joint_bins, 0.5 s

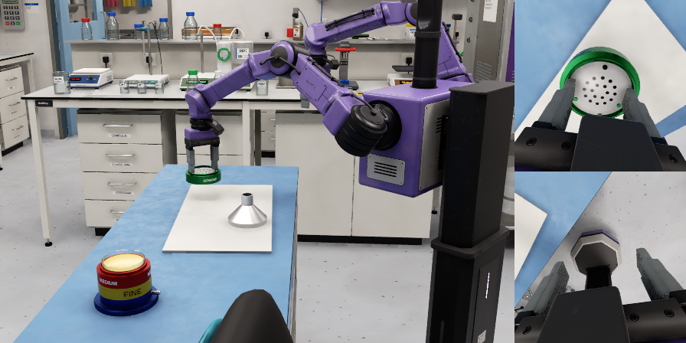R joints 158 0 20 89 17 -84 45, 509 -123 269, 0 0 -100, 0 -100 0, 94. L joints 126 -7 -14 66 38 -73 -8, 626 268 105, 0 0 -100, -29 -96 0, 65. Torso joints 705. Camera -724 1392 606, 68 -68 -28, -71 -70 -1

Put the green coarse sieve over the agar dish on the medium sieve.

128 128 128 128 128 128 128 255 167 154 109 191 109 158 76 195 128
